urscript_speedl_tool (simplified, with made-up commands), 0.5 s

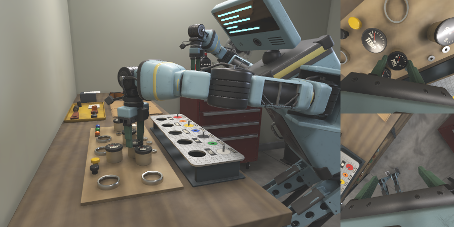R 139 75 1311, 0 100 0, 32 0 95, 110. L -118 270 733, 0 100 1, 45 -1 89, 53. Base. Camera 1152, 0 24 97, 100 0 0

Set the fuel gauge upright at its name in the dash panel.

right: speedl(in_tool([0.000, 0.000, 0.000, 0.00, 0.00, 0.00]), a=5)
right: rq_move(0)
left: speedl(in_tool([-0.026, 0.000, -0.138, 0.00, 0.00, -0.20]), a=5)
left: rq_move(158)
set_base([0.000, 0.000, 0.000])
